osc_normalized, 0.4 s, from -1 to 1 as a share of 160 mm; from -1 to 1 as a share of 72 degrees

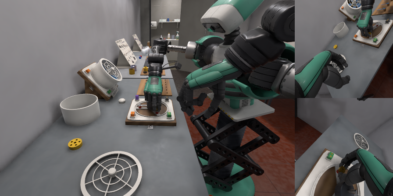R 421 79 908, 0 0 -100, 23 97 0, 14, tips 15 32 124, 24 60 125, 6 60 125, -10 43 57, -21 41 52. L 366 357 1048, 0 -1 -100, -82 58 0, 24, tips 15 -27 124, 24 -67 125, 6 -66 125, -10 -41 66, -21 -39 60. Camera 523 656 1237, -9 -90 -43, -99 11 -1

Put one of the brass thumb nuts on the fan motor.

[-0.004, -0.003, -0.008, -0.007, 0.005, -0.560, 1.00, -0.004, -0.014, 0.004, 0.001, 0.006, 0.002, 0.000, 0.007, 0.002, -0.006, 0.000, -0.008, -0.003, 0.004, -0.011, 0.000, 0.000, 0.000, 0.000, 0.000, 0.000, 0.49, 0.000, 0.000, 0.000, 0.000, 0.000, 0.000, 0.000, 0.000, 0.000, 0.000, 0.000, 0.000, 0.000, 0.000, 0.000]
